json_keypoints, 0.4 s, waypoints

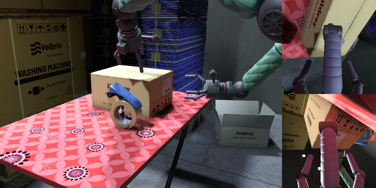R 766 -50 78, 59 81 0, -41 29 -86, 102. L 770 206 217, 41 -38 -83, 90 2 43, 102. Camera -102 693 392, 82 -49 -29, -51 -86 0
{"right": {"points": [696.0, -147.3, 78.2, 791.2, -68.0, 130.8, 741.4, -32.1, 25.4]}, "left": {"points": [721.6, 251.3, 316.6, 825.3, 207.1, 243.0, 715.4, 205.2, 190.3]}}

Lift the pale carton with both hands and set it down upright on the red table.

{"right": {"points": [739.2, -117.6, 79.3, 834.6, -38.4, 131.8, 784.8, -2.5, 26.4]}, "left": {"points": [726.1, 247.1, 260.9, 829.9, 203.0, 187.4, 719.9, 201.0, 134.6]}}
